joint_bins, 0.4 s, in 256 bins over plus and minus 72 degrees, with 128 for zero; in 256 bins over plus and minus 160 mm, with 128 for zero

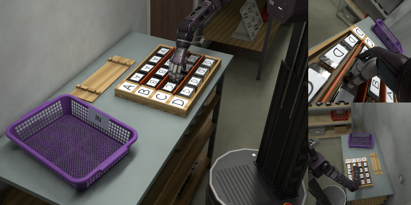R joints 18 50 -48 98 60 -43 -18, 413 -171 60, -5 -1 -100, 65 76 -4, 81, tips 13 -7 104, 18 85 105, 4 91 105, -11 86 102, -23 83 88. Torso joints 849. Base. Camera 865 1093 924, -20 -77 -61, -97 25 1

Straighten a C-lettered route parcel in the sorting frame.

128 127 128 128 124 126 132 253 128 128 128 128 129 128 129 125 128 128 128 128 128 128 128 128 128 128 128
